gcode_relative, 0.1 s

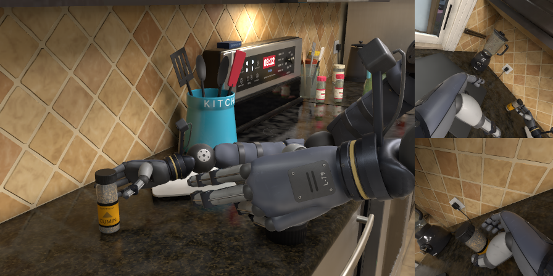R 742 -341 1000, 67 70 -24, 72 -69 0, 64, tips 15 7 124, 21 87 126, 4 86 125, -12 87 122, -26 83 111. L 590 96 1194, 17 -92 -36, -96 -23 13, 96, tips 15 12 123, 24 -105 124, 6 -106 125, -10 -40 67, -22 -39 60. Camera 740 573 1395, -21 -93 -30, -98 22 0

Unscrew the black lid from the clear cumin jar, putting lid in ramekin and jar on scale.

T1 G91 G1 X4.5 Y4.3 Z-1.3 A0.0 B0.0 C0.0 S55.6
T1 M100 (index) 0.0 -0.9 0.0
T1 M100 (middle) 0.0 -1.2 0.0
T1 M100 (ring) 0.0 -1.2 0.0
